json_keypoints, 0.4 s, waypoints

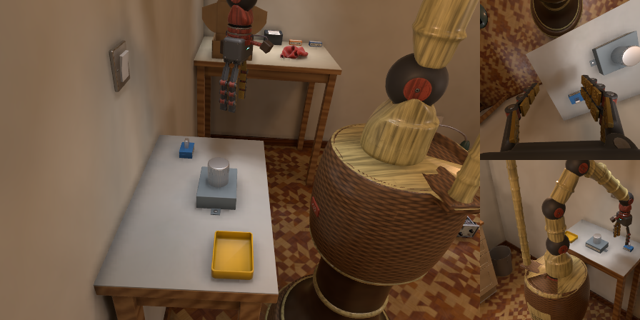R 424 -206 188, 0 -1 -100, 48 87 -1, 88. Camera 526 682 566, -12 -83 -55, -99 10 6
{"arm": {"points": [423.8, -204.8, 308.0, 397.8, -253.8, 188.6, 450.3, -158.9, 187.5]}}

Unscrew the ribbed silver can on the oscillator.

{"arm": {"points": [469.4, -76.7, 296.0, 430.8, -106.5, 175.9, 509.9, -48.7, 176.1]}}
